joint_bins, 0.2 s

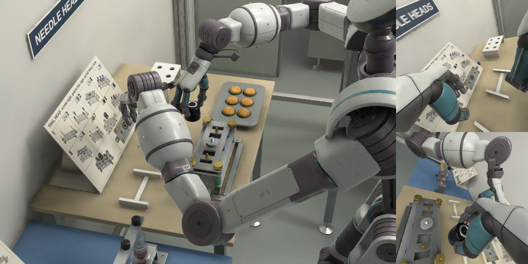R joints 67 59 -60 117 78 -60 -8, 594 -163 209, 3 -1 -100, 50 87 1, 46, tips 22 25 153, 34 91 154, 9 91 154. L joints 59 17 -43 95 39 -82 13, 748 -43 194, 0 0 -100, -82 58 0, 38, tips 21 -29 153, 34 -87 154, 9 -87 154. Torso joints 553. Base. Camera 92 1259 1349, 25 -73 -64, -95 -30 -3

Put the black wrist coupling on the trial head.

125 126 127 140 136 127 111 66 128 128 128 128 128 128 128 128 128 128 128 128 128 128 128 128 82 128 128 128 128 128 128 128 128 128 128 128 128 128
